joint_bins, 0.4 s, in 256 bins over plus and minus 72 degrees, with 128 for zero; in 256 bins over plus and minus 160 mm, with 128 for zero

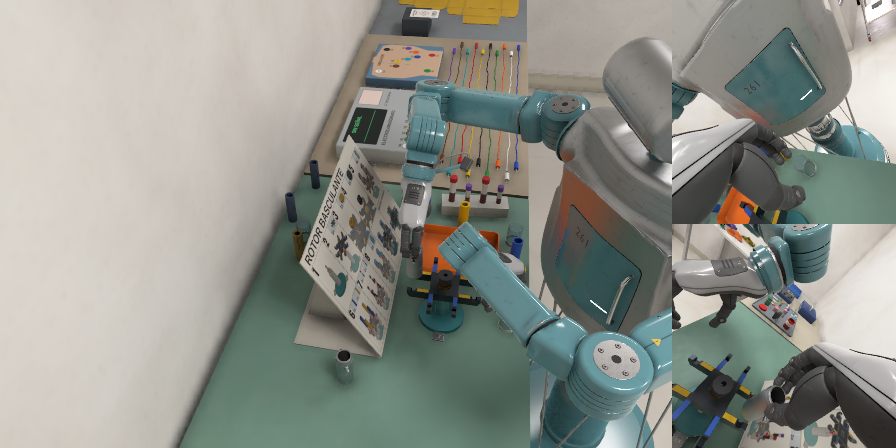R joints 83 58 -61 125 82 -70 16, 451 -162 203, 1 2 -100, 66 75 2, 23, tips 15 26 124, 24 64 125, 7 65 125. L joints 96 12 -87 94 124 -87 -80, 338 -14 151, 0 0 -100, 95 30 0, 41, tips 15 -19 124, 23 -74 125, 6 -75 125. Torso joints 270. Base. Camera 825 559 1020, -21 -70 -68, -94 33 -6

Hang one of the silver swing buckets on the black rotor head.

127 126 127 128 126 128 130 22 128 128 128 128 128 128 128 128 128 128 128 128 128 128 128 128 109 128 128 128 128 128 128 128 128 128 128 128 128 128
